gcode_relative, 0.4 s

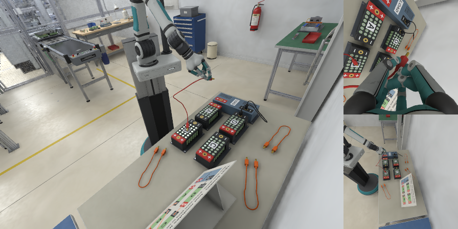R 494 222 378, 32 50 -80, 93 -2 36, 14, tips 0 -12 150, -14 5 113, 6 16 150, -6 15 149, 21 7 89. Base. Camera 1198 -206 805, -74 21 -64, 36 93 -12

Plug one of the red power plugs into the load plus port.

G91 G1 X-48.3 Y58.2 Z-57.4 A-19.9 B-9.3 C32.8 S0.0
